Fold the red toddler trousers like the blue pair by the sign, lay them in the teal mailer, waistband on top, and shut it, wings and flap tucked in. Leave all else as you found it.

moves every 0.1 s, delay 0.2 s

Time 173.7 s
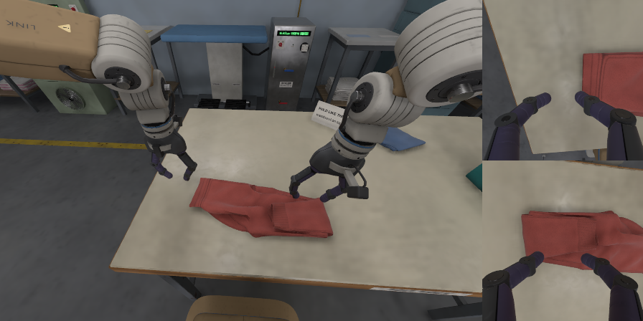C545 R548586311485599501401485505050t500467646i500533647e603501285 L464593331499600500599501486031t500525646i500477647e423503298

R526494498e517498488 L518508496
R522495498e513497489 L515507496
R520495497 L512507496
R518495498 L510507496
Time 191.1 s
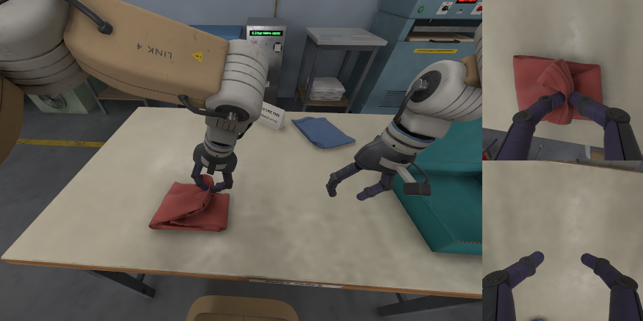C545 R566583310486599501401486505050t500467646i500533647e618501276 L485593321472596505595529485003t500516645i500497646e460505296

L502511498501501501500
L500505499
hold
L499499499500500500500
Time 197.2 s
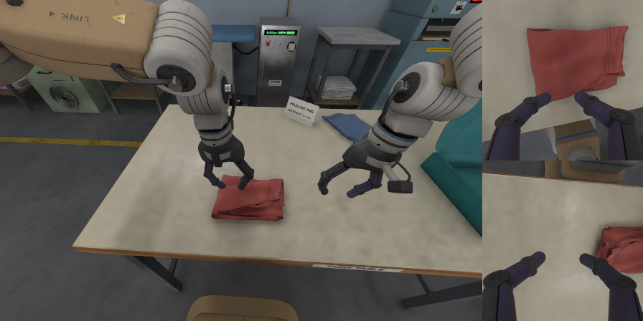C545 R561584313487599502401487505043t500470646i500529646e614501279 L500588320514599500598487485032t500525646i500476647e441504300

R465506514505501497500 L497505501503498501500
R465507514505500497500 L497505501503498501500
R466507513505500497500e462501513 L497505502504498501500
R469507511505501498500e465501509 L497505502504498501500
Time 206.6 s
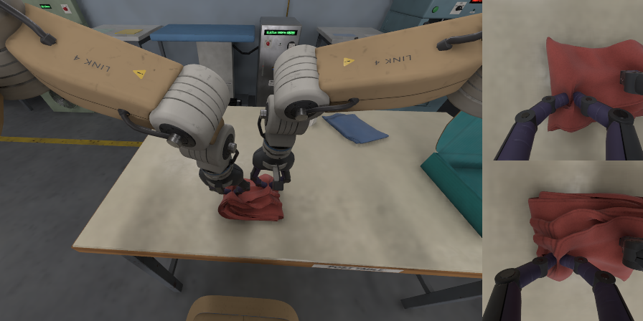C545 R523599328496599511400496505001t500485643i500503643e571509295 L498599322507596527600494495001t500520645i500502644e446507301

R500488499 L499488499
R500488499e497492496 L499488499
R500488499 L500488499
R500489498 L500489499
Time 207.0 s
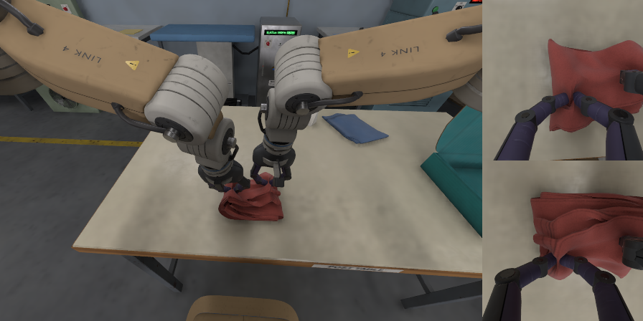C545 R523595328496599511400496505001t500485643i500503643e571508294 L498595322507596527600494495001t500520645i500502644e445505301

R501489499 L500489499
R501489499 L500489499
R500492499 L499492499
hold
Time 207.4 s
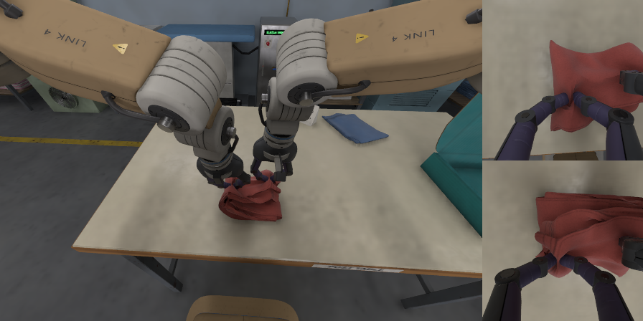C545 R523591328496599511400496505001t500485643i500503643e571504293 L498592322507596527600494495001t500520645i500502644e444503299

hold
hold
hold
hold
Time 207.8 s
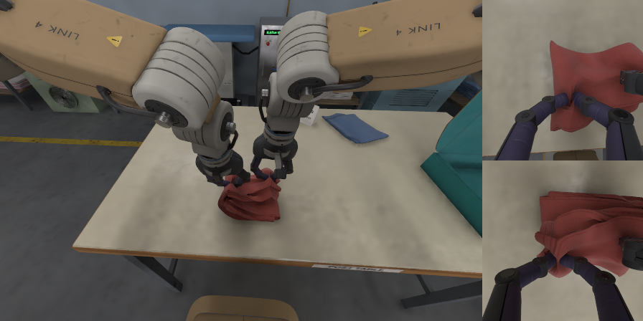C545 R523590328496599511400496505001t500485643i500503643e571503292 L498590322507596527600494495001t500520645i500502644e444502299

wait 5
R501502499 L500502499
R501505499 L499505499
R500508499 L499507499
R500509499 L498508499
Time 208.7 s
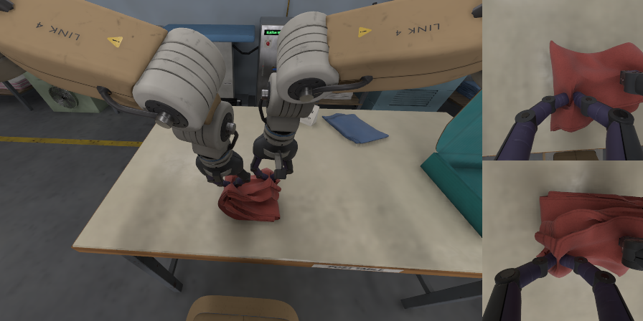C545 R523590328496599511400496505001t500485643i500503643e571504293 L498590322507596527600494495001t500520645i500502644e444502299

R500510499 L498510498
R500511499 L498511498
R500512499 L498512499
R500512499 L498512499
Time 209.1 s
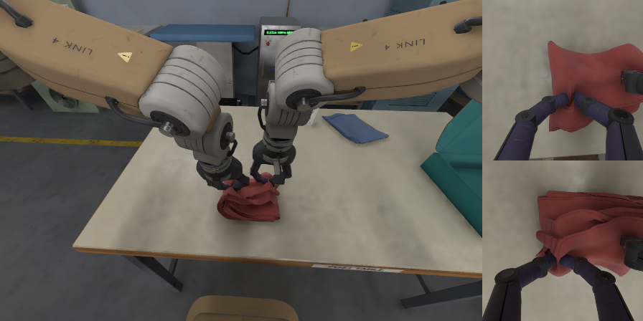C545 R523594328496599511400496505001t500485643i500503643e570506294 L497595322507596527600494495001t500520645i500502644e444505300

R501512499 L498512499
R501512499 L498511498
R500511498 L498511499e501505502
R500510499 L498510499e501505502
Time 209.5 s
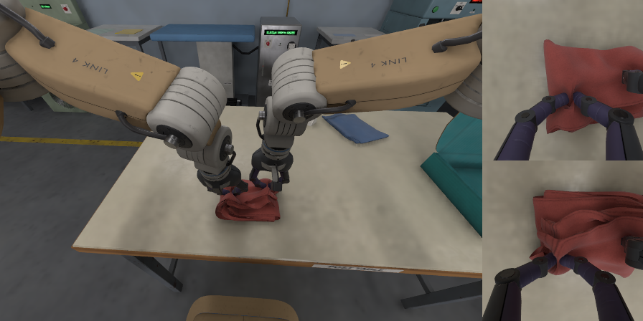C545 R523600328496599511400496505001t500485643i500503643e570510295 L497600322507596527600494495001t500520645i500502644e445508302

R501508499 L499508499
R501506499 L499506499
R501504499 L499503499
hold
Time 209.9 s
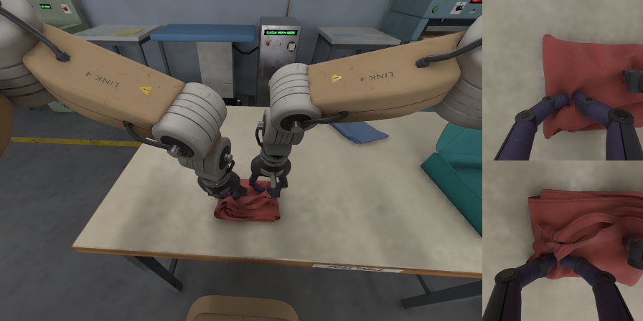C545 R523605328496599511400496505001t500486643i500503643e570513296 L496605322507596527600494495001t500520645i500502644e445510303

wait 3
Rt500521489i500471479
Rt500507497i500491494
Rt500490502i500518503
Rt500484503i500527504
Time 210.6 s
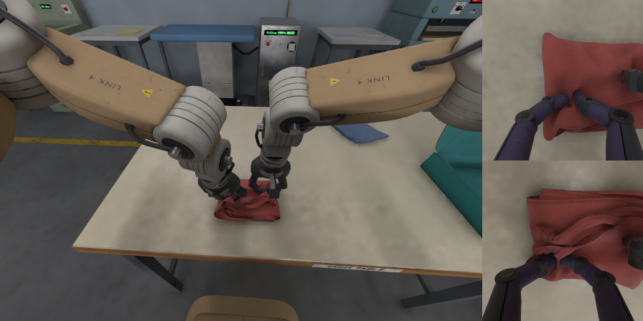C545 R523606328496599511400496505001t500485643i500503643e569513297 L496605322507596527600494495001t500520645i500502644e445511303

Rt500481503i500529503
Rt500482503i500525502 L499501499
Rt500486501i500519500
Rt500491501
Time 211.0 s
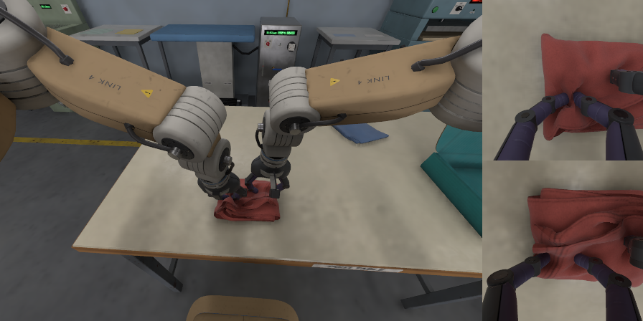C545 R523606328496599511400496505038t500472645i500526646e569513297 L496605322507596527600494495001t500520645i500502644e445511303

Rt500498500i500503500
Rt500515497i500480497
Rt500529492i500461489
Rt500535487i500452479
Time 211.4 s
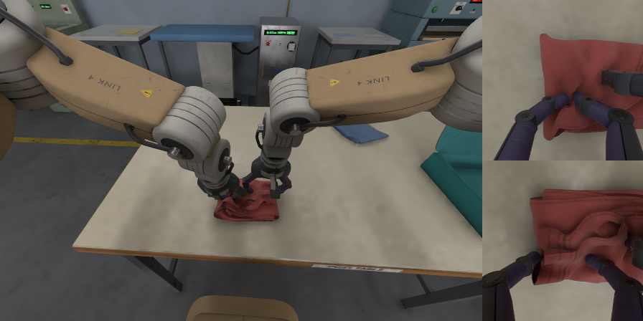C545 R523606328496599511400496505059t500462646i500538646e569514297 L496605322507596527600494495001t500520645i500502644e445511303

R501499499t500525491i500465485
Rt500511498i500485496
R502498499t500505501i500494501
R502496499t500501502i500498502
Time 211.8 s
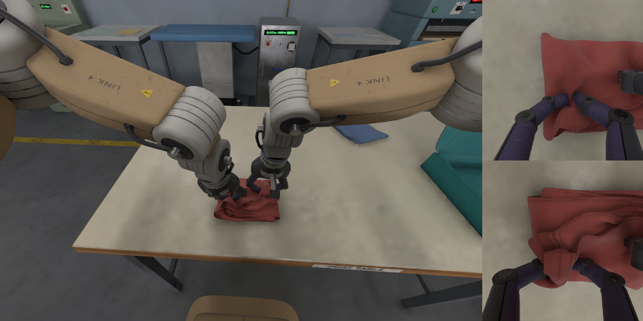C545 R523606328496599511400496505004t500488640i500509639e569514297 L496605322507596527600494495001t500520645i500502644e445511303

R502494499t500501501i500499501
R501492499t500500501i500500502
R501489499t500500501i500501502
R502487499t500499501i500501501
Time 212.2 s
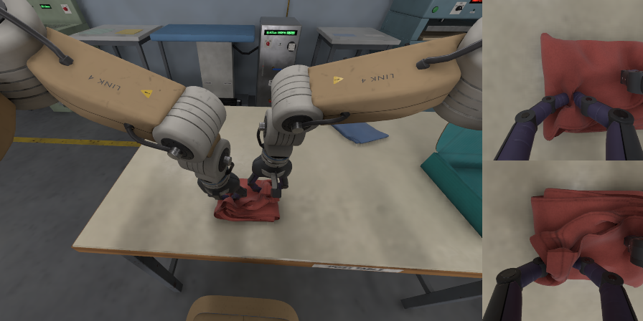C545 R523605328496599511400496505008t500487644i500511643e570513297 L496605322507596527600494495001t500520645i500502644e445511303

R502485498t500500501
R502484498
R501487499i500500501
R501493499
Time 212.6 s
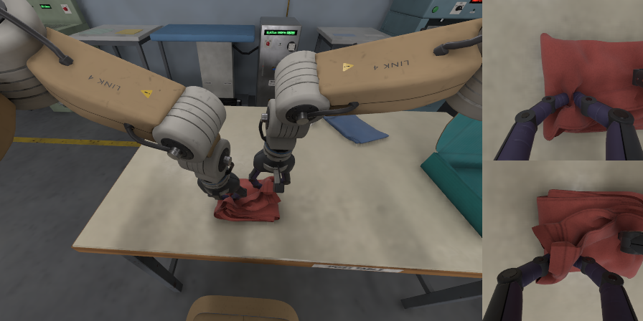C545 R524599328496599511400496505012t500486645i500514645e571510296 L496605322507596527600494495001t500520645i500502644e445511303

R500497499i500501501
hold
Rt500488501i500512501
Rt500483501i500516501
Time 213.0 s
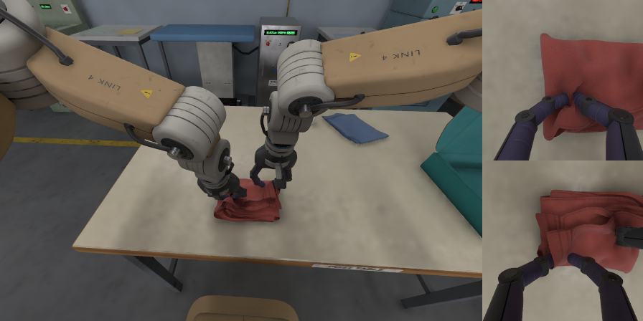C545 R524597328496599511400496505011t500486645i500514646e572508295 L496605322507596527600494495001t500520645i500502644e445511303

Ri500515500
hold
hold
hold
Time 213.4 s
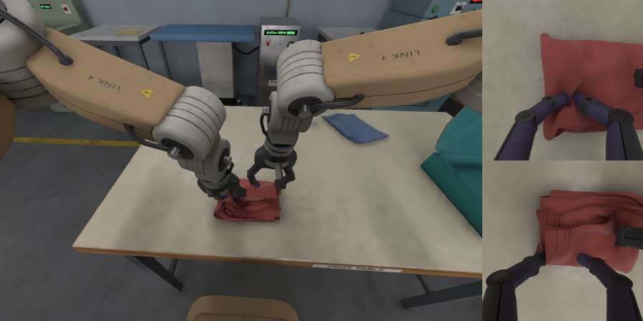C545 R524597328496599511400496505041t500470646i500528647e572508295 L496605322507596527600494495001t500520645i500502644e445511303

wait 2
R501499498t500490500i500509500
R503499497500500501500
R504499497500500502500i500508500e507499500
R504500497500500502500e508499500
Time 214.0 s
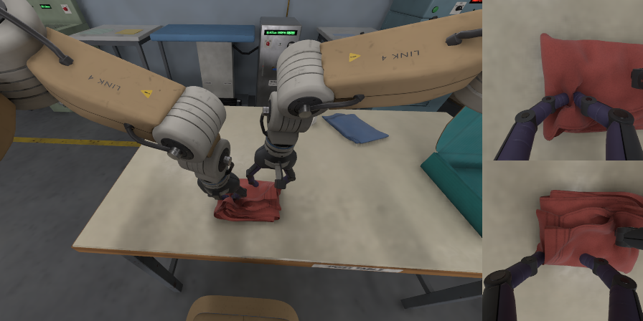C545 R524597327496599511400496505047t500468646i500532647e572508295 L496605322507596527600494495001t500520645i500502644e445511303

R503500496500500503500
R503501496500500503500
R503502497500500503500
R502503498500500503500
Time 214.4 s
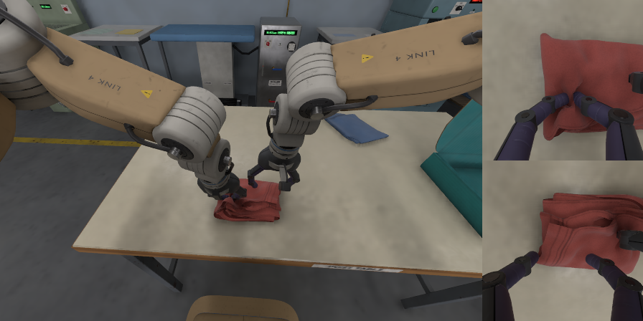C545 R526598326493599511400493505063t500460646i500539647e576508295 L496606322507596527600494495001t500520645i500502644e445511303

R500507499
R500512499
R499514499
R499513499
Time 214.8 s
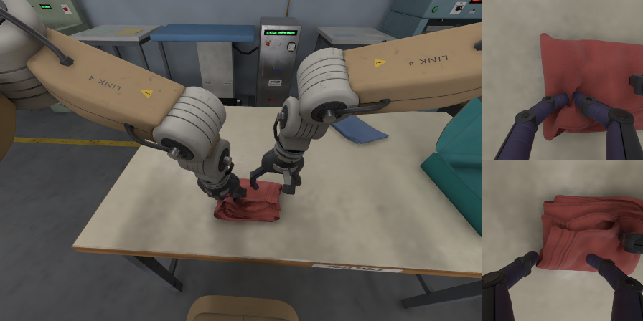C545 R526600326489599511401489505063t500459646i500539647e579510296 L496606322507596527600494495001t500520645i500502644e445511303

R499510499
R498507499
R498504499
R498502499i500501500
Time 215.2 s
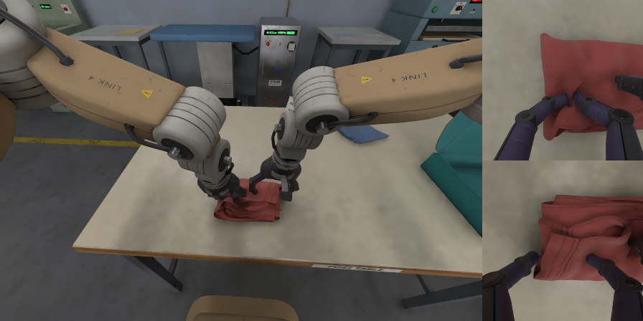C545 R526606326489599511401489505063t500459646i500539647e579514297 L496606322507596527600494495001t500520645i500502644e445511303

hold
R499501499
Ri500503501
hold
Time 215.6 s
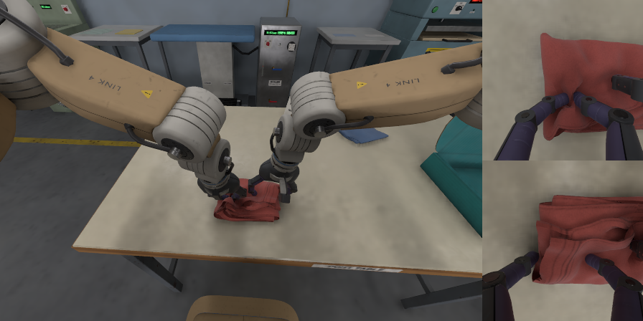C545 R526607326489599511401488505062t500459646i500538646e578515298 L496606322507596527600494495001t500520645i500502644e445511303

hold
Ri500504501
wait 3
Rt500500499
hold
Ri500504501
hold
Rt500500501
hold
R499500499500500500500t500505500i500496500
R499500499500500501500t500505500i500495500
R498501499500500502500t500505500i500495500
R498500499500500503500t500505500i500495500
R498501498500500503500t500505500i500495500
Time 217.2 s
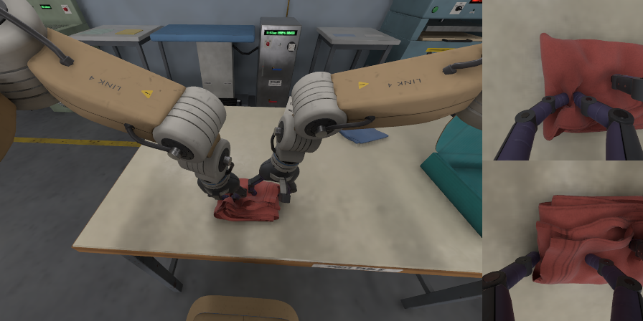C545 R525607326488599511401487505058t500463646i500537647e579515298 L496606322507596527600494495001t500520645i500502644e445511303

R498501499500500503500t500505500i500495500
R498501499500500503500t500505500i500495500
R498501499500500504500t500505500i500495500
R497501498500500504500t500505500i500495500
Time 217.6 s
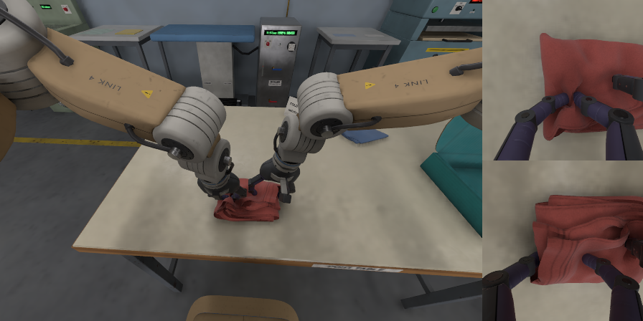C545 R525607326484598511402483505050t500467646i500534647e581516298 L496606322507596527600494495001t500520645i500502644e445511303

R497501498500500504500t500505500i500495500
R497502499500500504500t500504500i500495500
R497502499500500504500t500504500i500495500
R497501499501500504500t500504501i500495500
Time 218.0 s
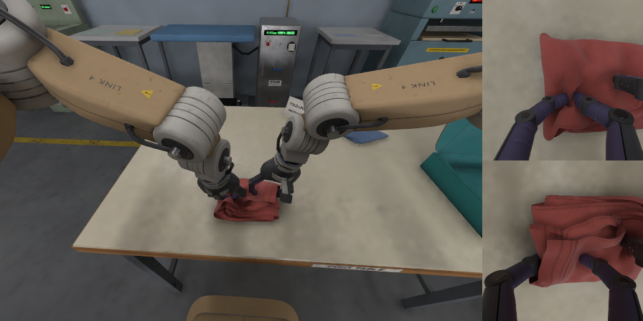C545 R524607326479597511402478505041t500471646i500529647e584517298 L496606322507596527600494495001t500520645i500502644e445511303

Ri500495500
R499501498500500501500t500504501i500494500
Rt500505500i500494500
Rt500505500i500494500
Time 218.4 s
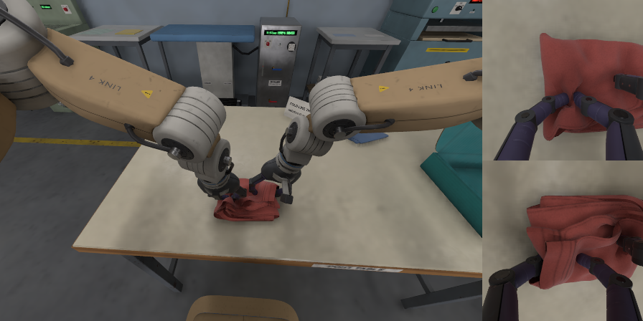C545 R523607327475596512403474504033t500476646i500526647e586518298 L496606322507596527600494495001t500520645i500502644e445511303

R499501499t500505500i500493499
Rt500505500i500493499
Rt500505500i500492499 Li500534472
Rt500506500i500497499
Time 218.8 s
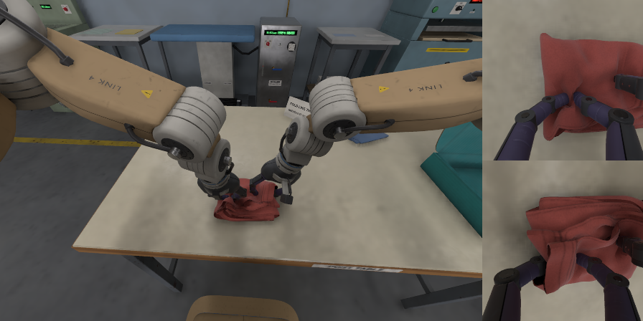C545 R523607326475596512404474504025t500481646i500523648e586518298 L496606322507596527600494495001t500520645i500502644e445511303

Rt500506500i500498499
Rt500506500
Rt500507499
Rt500507499i500498499
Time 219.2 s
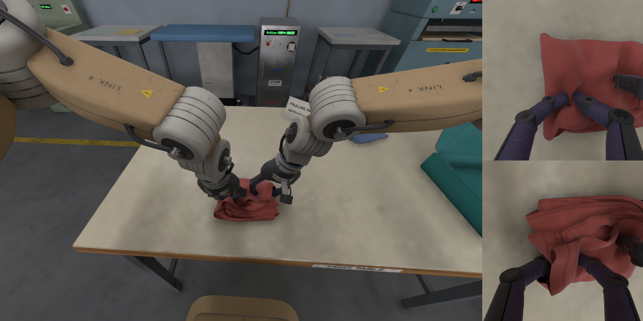C545 R523607326474596512404474504020t500486647i500523648e587518298 L496606322507596527600494495001t500520645i500502644e445511303

Rt500507499
Rt500507499i500498499
Rt500507499i500498499
Rt500509496i500488497
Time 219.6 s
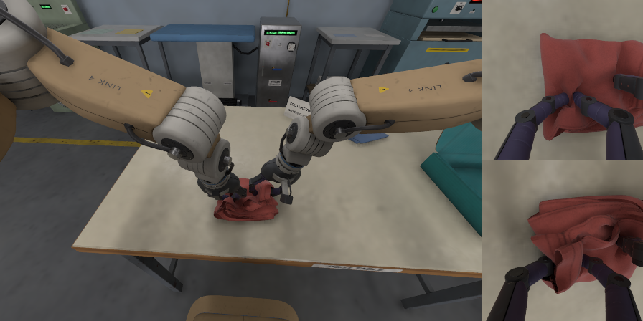C545 R523607326475596512404474504017t500491647i500525647e587518298 L496606322507596527600494495001t500520645i500502644e445511303

Rt500519489i500470488
Rt500528480i500455476
Rt500528480i500454474
Ri500456475
